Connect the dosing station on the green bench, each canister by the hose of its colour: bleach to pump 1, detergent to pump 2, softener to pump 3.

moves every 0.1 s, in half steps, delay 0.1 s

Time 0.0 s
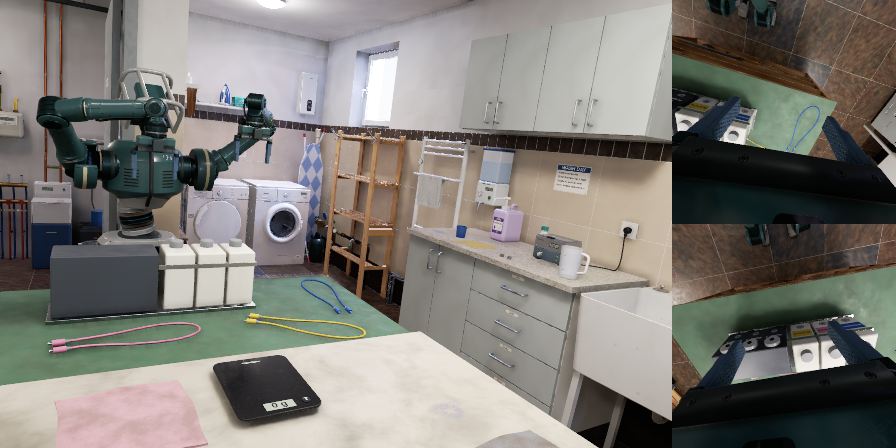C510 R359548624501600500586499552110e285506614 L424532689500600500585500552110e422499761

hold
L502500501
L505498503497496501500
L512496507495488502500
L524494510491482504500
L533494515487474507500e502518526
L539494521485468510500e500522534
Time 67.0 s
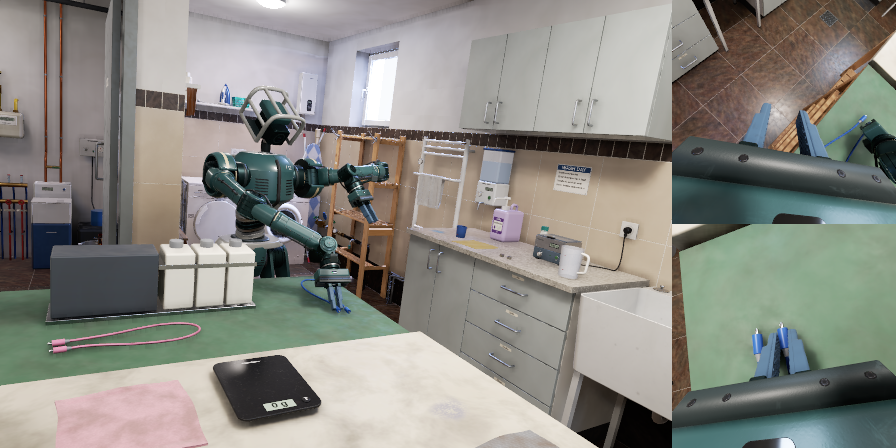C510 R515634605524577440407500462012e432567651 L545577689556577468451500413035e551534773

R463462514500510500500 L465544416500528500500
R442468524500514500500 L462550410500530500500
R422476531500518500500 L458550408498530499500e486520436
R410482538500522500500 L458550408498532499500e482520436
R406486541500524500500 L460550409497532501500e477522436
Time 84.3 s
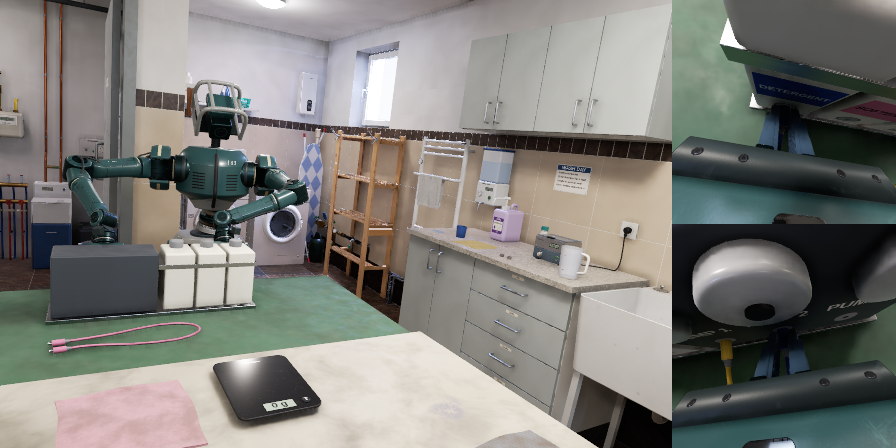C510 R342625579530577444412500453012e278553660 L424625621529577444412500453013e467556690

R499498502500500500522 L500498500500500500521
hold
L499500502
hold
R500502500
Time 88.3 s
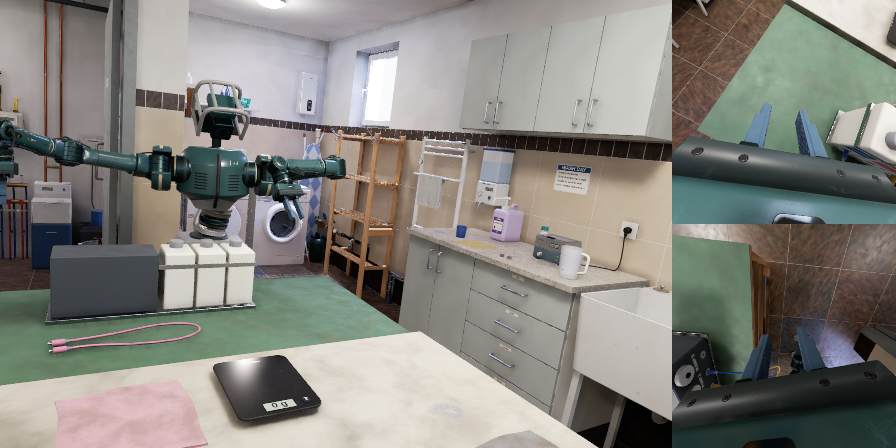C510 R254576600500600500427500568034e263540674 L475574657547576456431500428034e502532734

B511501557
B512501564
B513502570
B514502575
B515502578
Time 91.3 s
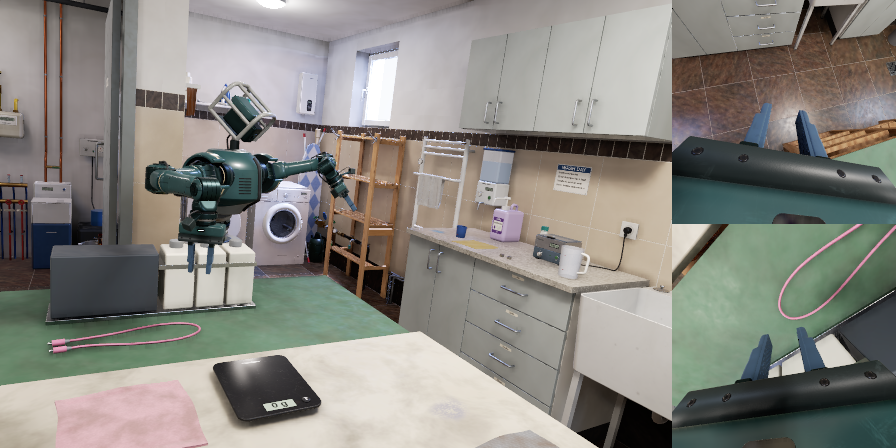C510 R420599546500600500400500493034e371546602 L529574748564577504506500400034e490532821

R496590500
R497578501
R499558502
R500538500
R501518498
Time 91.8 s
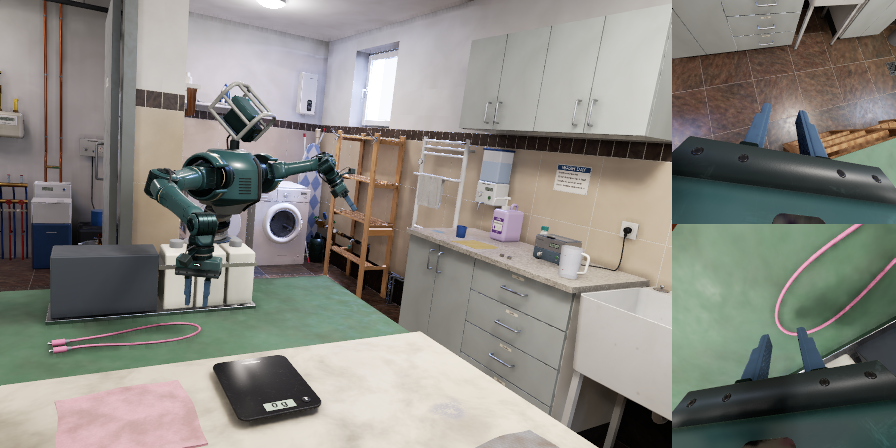C510 R419621546500600500400500493034e372551602 L529574748564577504506500400034e490532821

hold
hold
hold
R502510501500502500500
R504524500500504500500
R509540500500504500500
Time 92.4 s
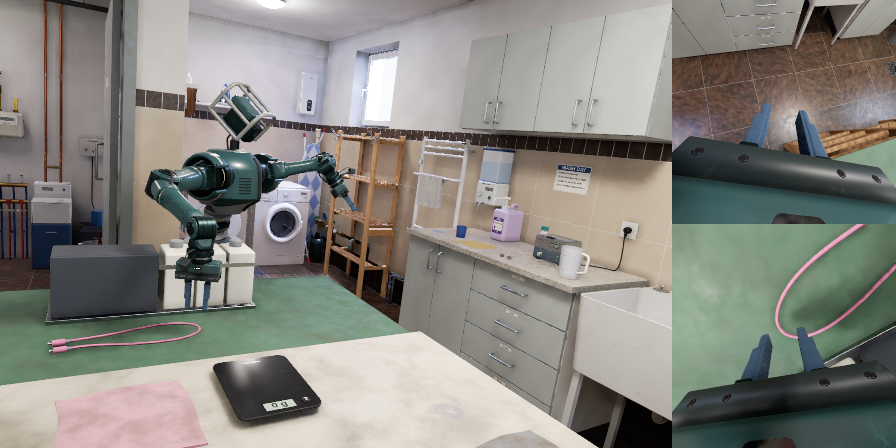C510 R420623546500600500400500494034e374551602 L529574748564577504507500400034e490532821

R511550501500506500500
R511552501500506500500
R509546500500504500500e527506501
R504534500e520504501
R503520499498502499500
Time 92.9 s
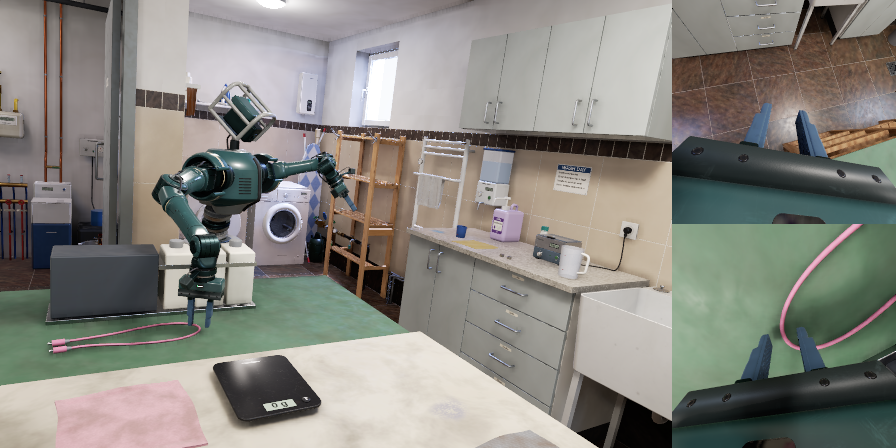C510 R422635546500600500400500499034e380554602 L529574748564577504507500400034e490532821

R499514502
R500508500500500500500
R500504500
hold
hold
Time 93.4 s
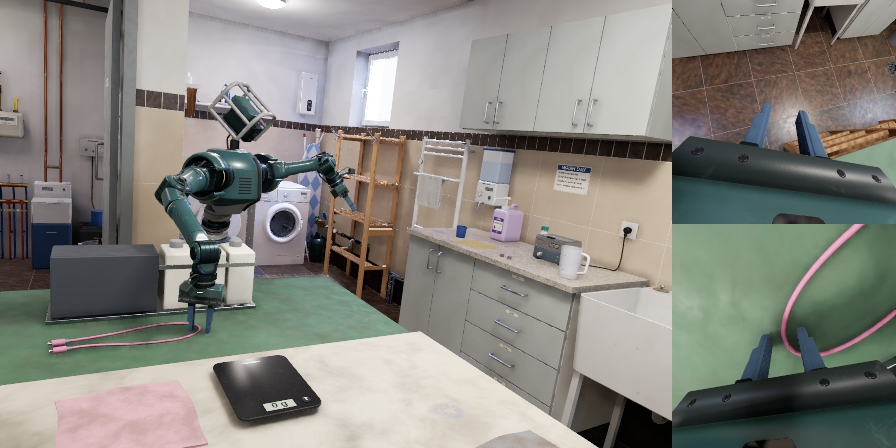C510 R422638546500600500400500499034e381555602 L529574748564577504506500400034e490532821

R500502500500500500466
R498500499
hold
hold
hold
hold
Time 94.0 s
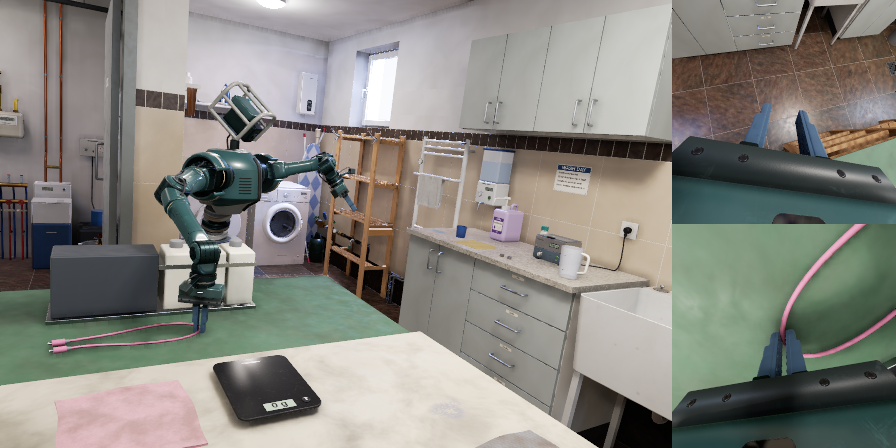C510 R422638546500600500400500499006e381555602 L529574748564577504507500400034e490532821

hold
hold
R507494504
R514490507
R531486514
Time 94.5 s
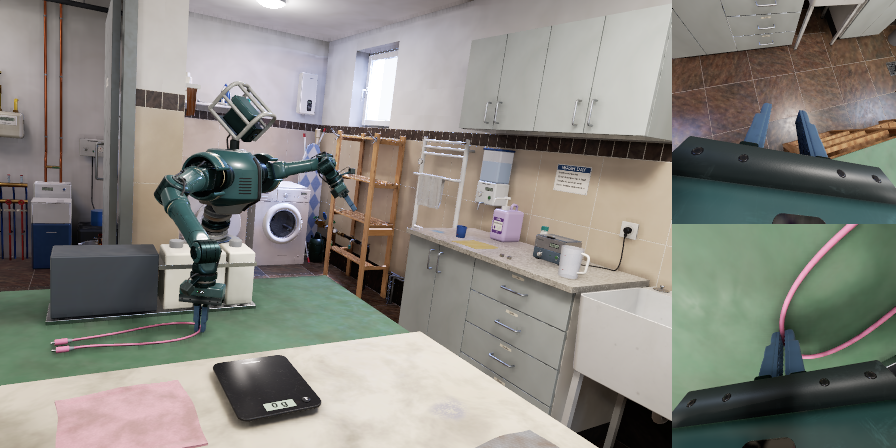C510 R423637546500600500400500499005e381555602 L529574748564577504507500400034e490532821

R551484520497500501500
R574486528496498500500
R587494532496496500500
R594498532494496499500
R600500530494498499500
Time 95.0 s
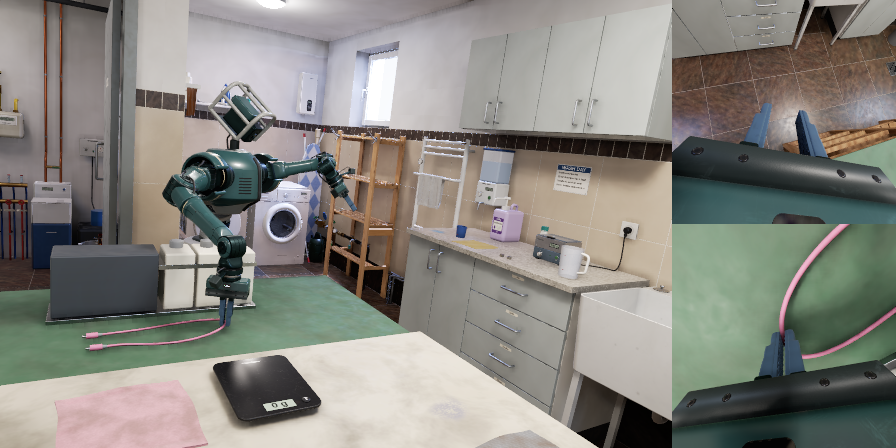C510 R440634553500600497400500498005e387553602 L529574748564577504507500400034e490532821

R600502530494498499500
R599502532491496500500
R599502532491496500500
R599502532492496498500
R593502538492492498500
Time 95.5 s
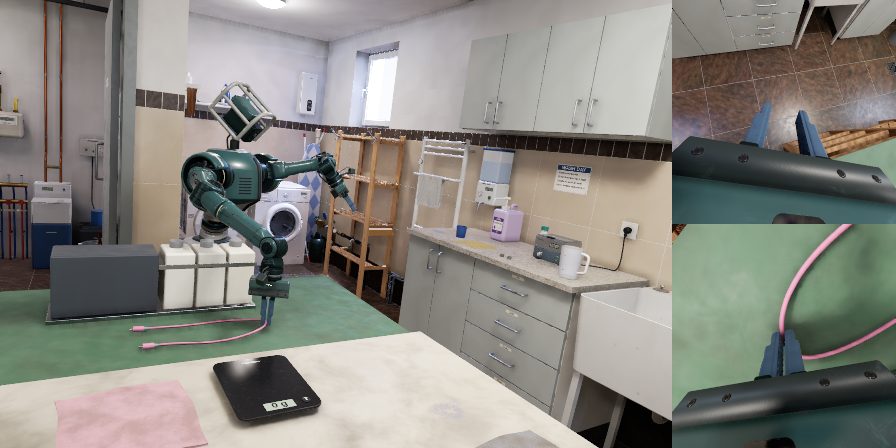C510 R467634561501600490400500495005e406555606 L529574748564576504507500400034e490532821

R587502546492484498500
R581500556492474498500
R575500567492468498500
R572498574492462498500e532484517
R568500577492458498500
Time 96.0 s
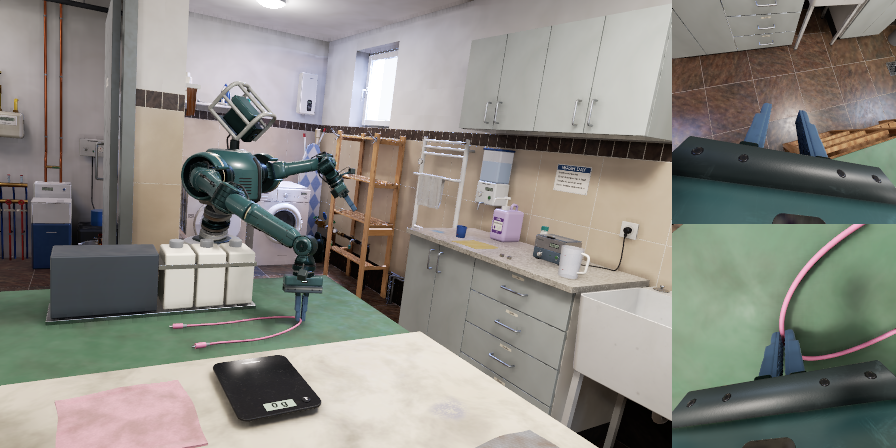C510 R491634578506598482405500470005e422555613 L529574748564577504507500400034e490532821

R570498578495456497500
R569500579496458495500
R569500579494458494500
R569500579494458494500
R570500582496458495500
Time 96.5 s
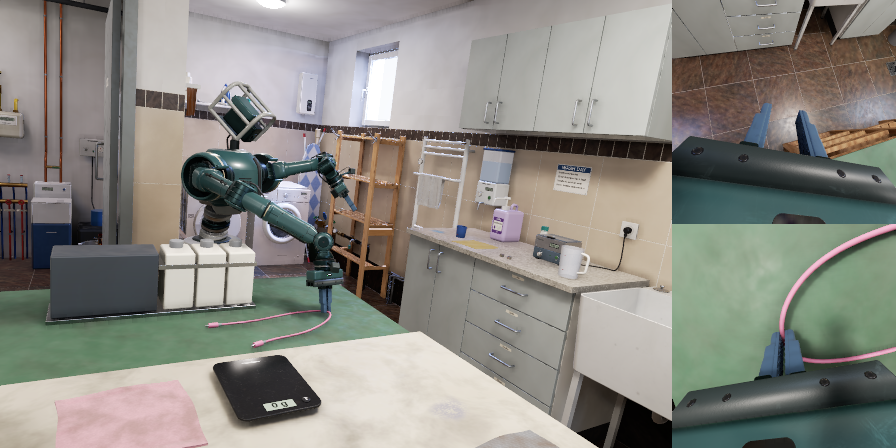C510 R508634598516597480421500438005e429555618 L529574748564577504507500400034e490532821

R565500582496460495500
R550500585498464495500
R529500586499470497500
R506500591500476500500
R484502595503484504500
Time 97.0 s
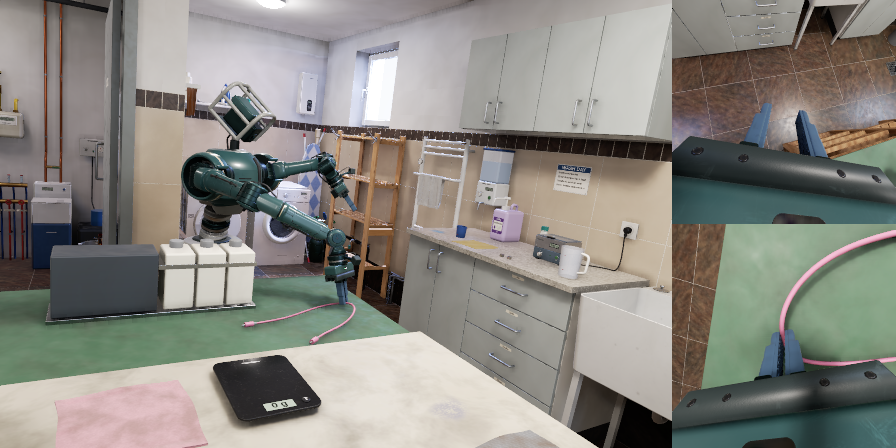C510 R521634621525596484446500416005e437556625 L529574748564577504507500400034e490532821

R470502595504488505500
R465502597505490507500e505482503
R462504598505492507500e510484507
R463502600505492507500e512484511
R464502599505490507500e516490517
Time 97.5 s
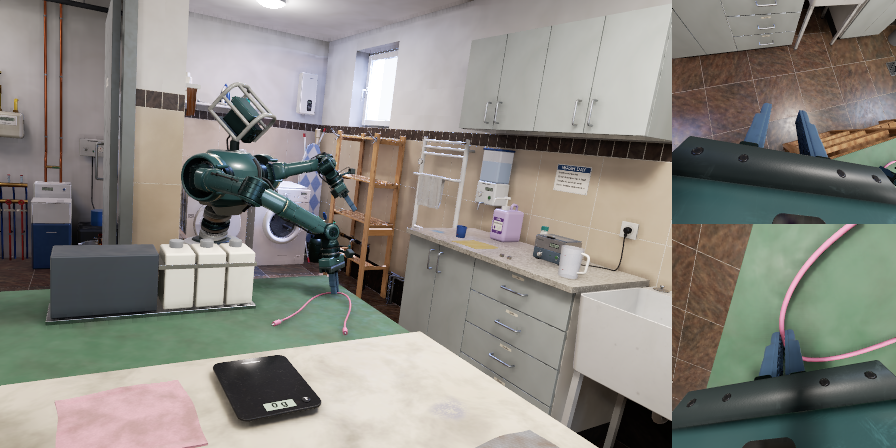C510 R511635650520597491456501410005e439550626 L529574748564577504507500400034e490533821

R464502599503490508500
R462504598503490508500
R465504597504492509500
R470504583506494510500
R473506567505494512500
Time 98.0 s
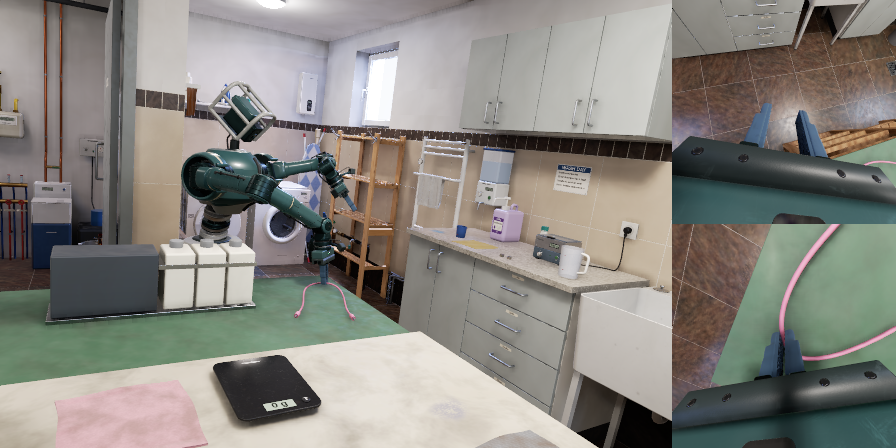C510 R502636675513599495463500407005e444550633 L529574748564577504507500400034e490532821

R480506546505496512500
R490506527504498509500
hold
R499502502
hold
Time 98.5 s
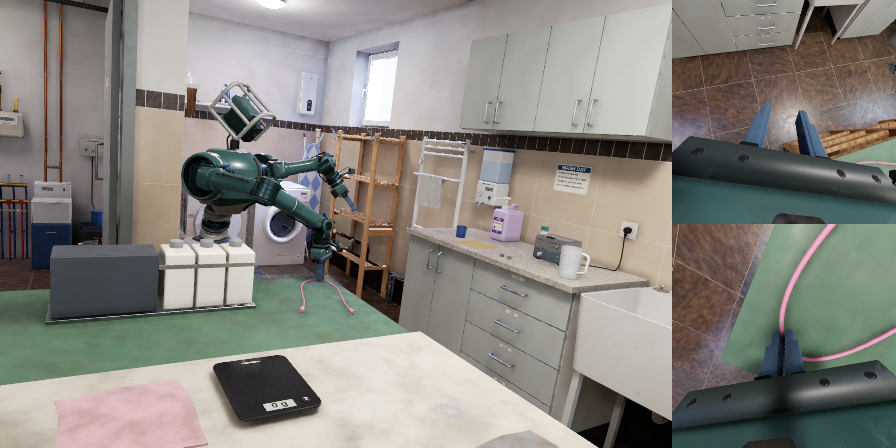C510 R499637682507600498465500406005e446551636 L529574748564577504507500400034e490532821

hold
R500500500500500500529
hold
hold
hold
hold
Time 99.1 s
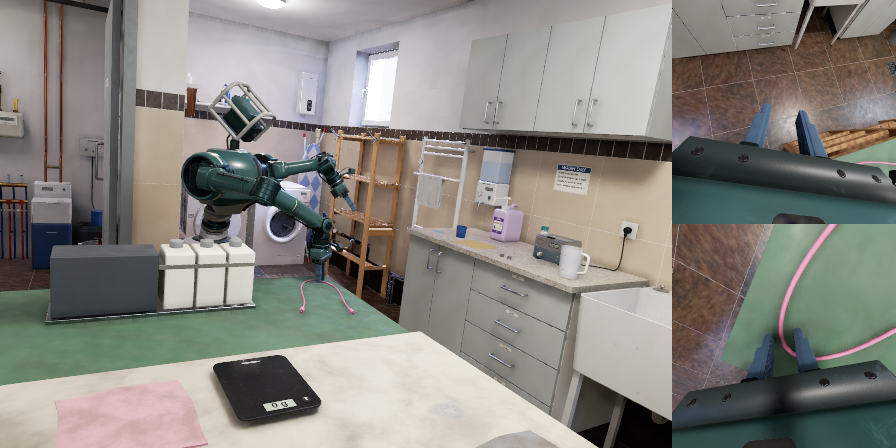C510 R499637682507600498465500406030e446551636 L529574748564577504507500400034e490532821

hold
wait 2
R500486500
R501470498 L499500497
R508446493497506496500 L500500496
R517428489496512491500 L500502496
